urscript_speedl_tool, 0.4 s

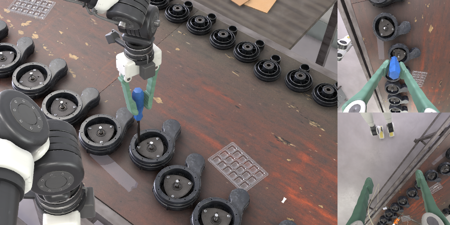R -130 836 416, 0 100 0, -12 0 99, 124. L -39 1049 904, 1 99 -12, 82 7 57, 23. Camera 1241, 2 77 64, 100 -3 0

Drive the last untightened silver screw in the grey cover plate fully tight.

speedl(in_tool([0.000, 0.000, 0.000, 0.00, 0.00, 0.00]), a=5) # right
rq_move(0) # right
speedl(in_tool([0.004, -0.010, 0.000, 0.00, 0.00, 1.98]), a=5) # left
rq_move(255) # left
